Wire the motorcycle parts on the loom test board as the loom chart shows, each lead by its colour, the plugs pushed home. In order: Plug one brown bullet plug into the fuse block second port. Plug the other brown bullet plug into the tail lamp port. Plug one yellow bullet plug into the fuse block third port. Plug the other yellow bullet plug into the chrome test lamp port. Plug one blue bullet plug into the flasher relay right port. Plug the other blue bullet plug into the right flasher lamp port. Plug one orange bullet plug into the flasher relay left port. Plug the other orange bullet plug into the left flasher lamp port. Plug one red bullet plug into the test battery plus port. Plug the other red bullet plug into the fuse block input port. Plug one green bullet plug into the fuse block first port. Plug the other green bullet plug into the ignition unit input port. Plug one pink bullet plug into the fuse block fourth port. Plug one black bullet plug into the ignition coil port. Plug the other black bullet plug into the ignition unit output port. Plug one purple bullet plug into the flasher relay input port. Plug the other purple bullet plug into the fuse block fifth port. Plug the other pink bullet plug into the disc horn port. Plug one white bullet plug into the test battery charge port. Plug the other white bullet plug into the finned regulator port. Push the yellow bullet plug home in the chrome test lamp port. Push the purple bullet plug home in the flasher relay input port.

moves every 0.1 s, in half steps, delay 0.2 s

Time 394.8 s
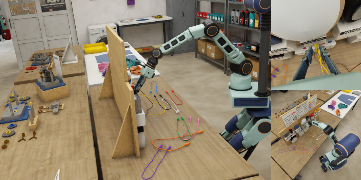C520 R485659688442581488479499598028e607570689

R552490556500476500500
R547504566499470498500
R540518573499464498500
R535524575499464498500
R531528576499464498500e481514553
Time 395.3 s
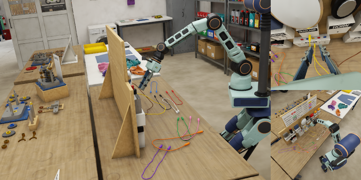C520 R498658703446581475457499590028e613563706

R528530575499464498500
R527534575502464499500
R527534575502464499500
R525534572499466498500
R523534572500466500500
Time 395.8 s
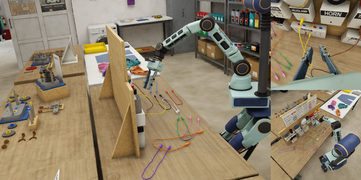C520 R506666724459581459429499570028e606569721

R523534572500466500500
R526536574502466499500
R524536574502466499500
R523536572500464500500
R523538570500464500500
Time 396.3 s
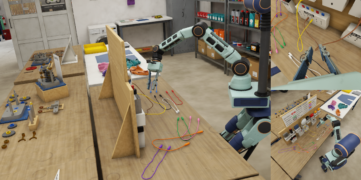C520 R512676744475582448410499544028e598582737

R522542569500466500500
R521540560502470499500e472572542
R519538553502474499500
R511534537500482500500
R505530520500492500500
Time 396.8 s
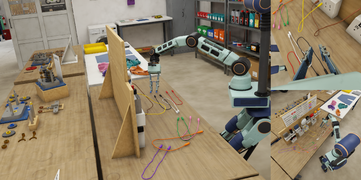C520 R518686761492582443401500514028e590602750

R501520504
hold
hold
hold
hold
